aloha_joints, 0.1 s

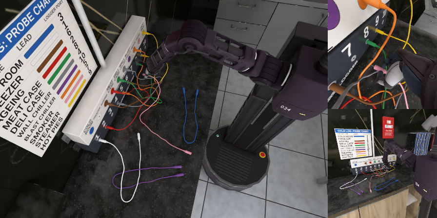R joints 150 57 112 89 -44 18 -34, 109 -685 53, 31 -34 -89, -95 -15 -28, 2, tips 16 28 90, 15 47 91, 6 38 53, -9 36 47, -18 35 43. Torso joints 737. Base. Camera 676 -266 903, -43 -25 -87, -45 89 -3
[2.626, 0.986, 1.951, 1.548, -0.775, 0.318, -0.595, 0.02, 0.016, 0.028, 0.090, 0.015, 0.047, 0.091, 0.006, 0.038, 0.053, -0.009, 0.036, 0.047, -0.018, 0.035, 0.043, 0.737, 0.000, 0.000, 0.000]

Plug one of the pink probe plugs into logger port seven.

[2.647, 1.038, 1.968, 1.445, -0.768, 0.382, -0.634, 0.00, 0.017, 0.039, 0.085, 0.018, 0.037, 0.086, 0.006, 0.037, 0.053, -0.009, 0.036, 0.046, -0.018, 0.034, 0.043, 0.737, 0.000, 0.000, 0.000]
